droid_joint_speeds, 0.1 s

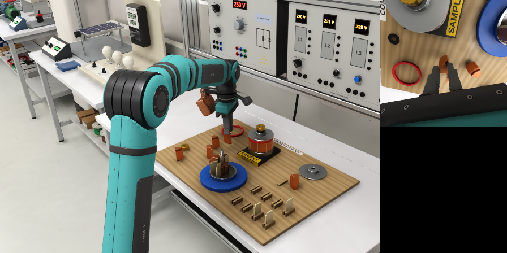R joints -40 18 91 0 71 -90, 650 485 97, 0 0 -100, -78 -63 0, 17. Camera 30 -612 796, 35 81 -47, 90 -44 -9

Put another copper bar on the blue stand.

[-0.10, -0.49, 0.33, -0.01, 0.14, 0.76, 1.00]
